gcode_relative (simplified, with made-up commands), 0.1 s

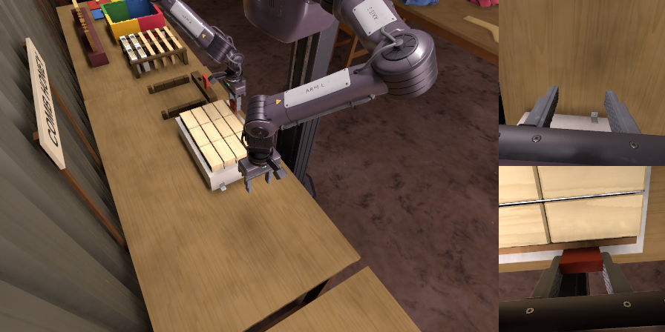R 177 -108 129, 0 0 -100, -11 -99 0, 46. L 367 312 196, 0 0 -100, 99 -11 0, 57. Base. Camera 683 703 908, -37 -51 -78, -82 58 1

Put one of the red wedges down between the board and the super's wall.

T1 G91 G1 X0.0 Y0.0 Z-6.2 A0.0 B0.0 C0.0 S36.4
